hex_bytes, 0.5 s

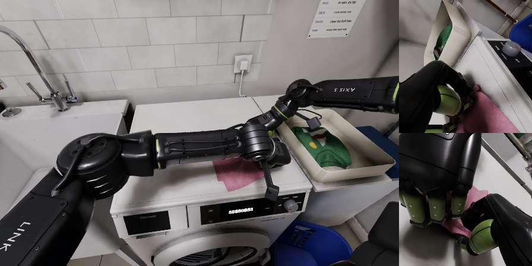R 192 444 412, 0 100 0, -99 0 -16, 24, tips 15 27 124, 21 66 125, 4 66 125, -12 67 122, -28 69 109. L 204 438 335, -6 91 40, -99 1 -17, 0, tips 15 -41 123, 22 -55 125, 4 -56 124, -12 -51 122, -28 -53 109. Base. Head -18 42. Camera 1317, 0 67 74, 100 0 0

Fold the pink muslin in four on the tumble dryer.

8BC807801800800800BDB800800800800800800800800800800800800800800800800800800800800800FFF800800800800800800800800800800800800800800800800800800800800
